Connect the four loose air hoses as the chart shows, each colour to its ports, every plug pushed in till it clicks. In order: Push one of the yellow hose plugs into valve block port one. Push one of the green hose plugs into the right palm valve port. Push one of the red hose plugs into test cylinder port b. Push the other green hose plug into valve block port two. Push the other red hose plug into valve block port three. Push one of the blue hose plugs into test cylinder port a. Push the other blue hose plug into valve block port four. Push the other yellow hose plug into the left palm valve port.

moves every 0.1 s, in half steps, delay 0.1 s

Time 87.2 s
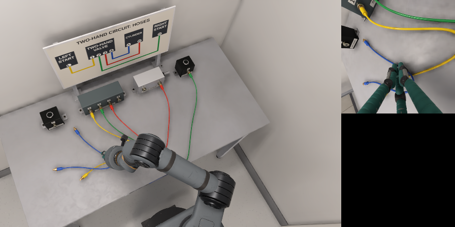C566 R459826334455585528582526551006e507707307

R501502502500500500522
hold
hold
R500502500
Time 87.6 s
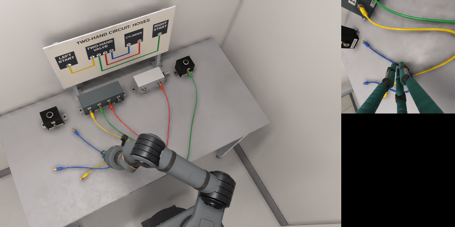C566 R459826334455585528582526552015e507707307

hold
hold
hold
hold
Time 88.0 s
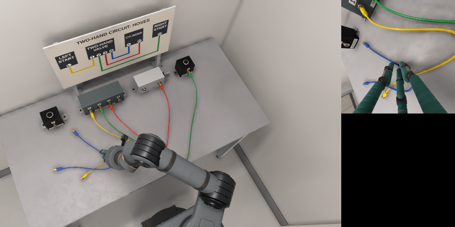C566 R459826334455585528582526552026e507707307

hold
hold
hold
hold
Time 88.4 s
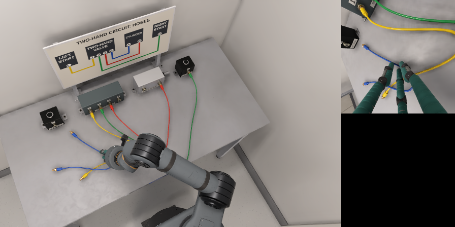C566 R459826334455585528582526552026e507707307

hold
hold
hold
hold
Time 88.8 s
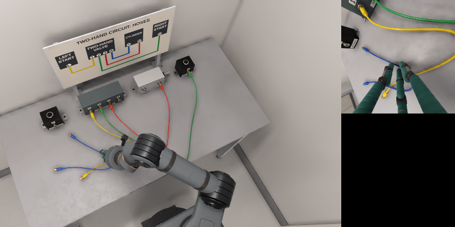C566 R459826334455585528582526552026e507707307

hold
hold
hold
hold
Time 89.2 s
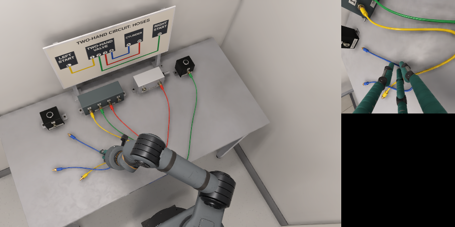C566 R459826334455585528582526552026e507707307

R486484507501500502500
R468464518502502506500e508482499
R444458528506502511500e504490499
R426466536510502516500
